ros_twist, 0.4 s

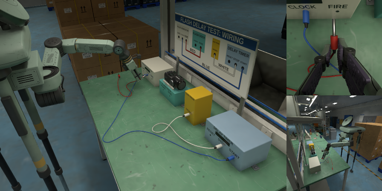R 736 223 73, 41 0 -91, -1 -100 0, 13. Base. Camera 317 -956 720, 30 79 -53, 92 -39 -7

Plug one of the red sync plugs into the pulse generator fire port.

twist: {linear: {x: 0.023, y: -0.015, z: -0.025}, angular: {x: -0.01, y: 0.65, z: -0.01}}
gripper: {position: 0.000}
cmd_vel: {linear: {x: 0.000, y: 0.000}, angular: {z: 0.000}}
